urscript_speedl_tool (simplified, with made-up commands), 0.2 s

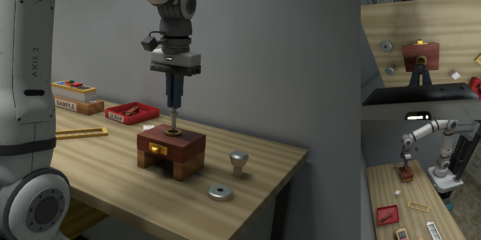R -6 224 818, 1 100 1, -83 0 55, 6. Camera 393, 1 31 95, 100 -4 0

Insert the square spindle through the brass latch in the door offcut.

speedl(in_tool([-0.001, 0.007, 0.031, 0.00, 0.00, 0.00]), a=5)
rq_move(254)
